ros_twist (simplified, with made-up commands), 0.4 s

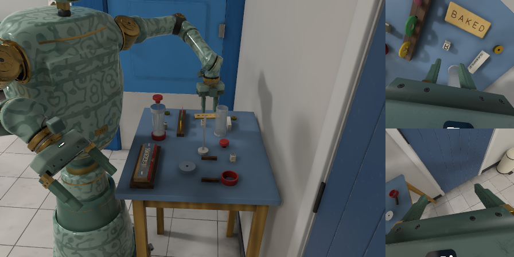R 480 -313 267, 76 16 -63, 20 -98 0, 110. L 333 442 94, 0 0 -100, 66 75 0, 40. Base. Camera 920 -641 717, -45 73 -51, 84 54 3

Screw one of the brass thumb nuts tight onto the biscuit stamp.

right_twist: {linear: {x: 0.000, y: 0.000, z: 0.000}, angular: {x: 0.00, y: 0.00, z: 0.00}}
right_gripper: {position: 0.110}
left_twist: {linear: {x: 0.041, y: 0.145, z: -0.002}, angular: {x: 0.00, y: 0.01, z: 1.73}}
left_gripper: {position: 0.040}
cmd_vel: {linear: {x: 0.000, y: 0.000}, angular: {z: 0.000}}
